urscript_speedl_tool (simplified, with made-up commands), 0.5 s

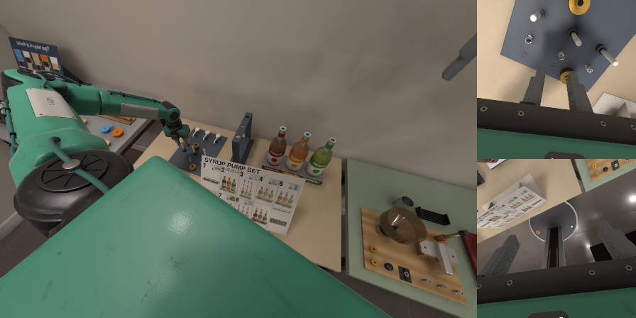R 352 122 207, 0 100 0, 82 0 -58, 110. L -293 684 584, 2 100 0, 100 -2 -8, 30. Base. Head 35 54. Camera 832, 0 82 58, 100 0 0

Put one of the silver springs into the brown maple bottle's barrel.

right: speedl(in_tool([0.001, 0.000, 0.000, 0.00, 0.00, 0.00]), a=5)
right: rq_move(0)
left: speedl(in_tool([0.030, -0.108, 0.109, -0.01, 0.01, -0.02]), a=5)
left: rq_move(185)
set_base([0.000, 0.000, 0.000])
set_head([0.00, 0.00])
